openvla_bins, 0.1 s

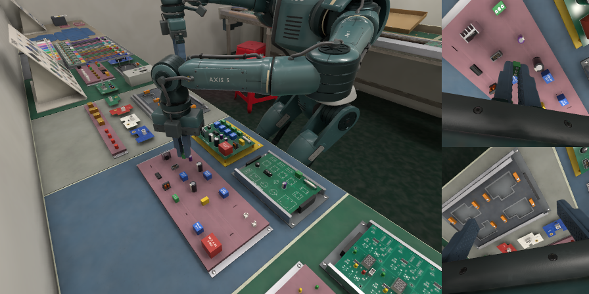R -135 -297 767, 4 77 63, 29 60 -75, 110. L -96 13 600, 3 78 62, 98 11 -19, 9. Base. Camera 454, -4 -77 -63

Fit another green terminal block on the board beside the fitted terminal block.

128 128 128 128 128 128 255 145 129 126 129 156 151 14 128 128 128
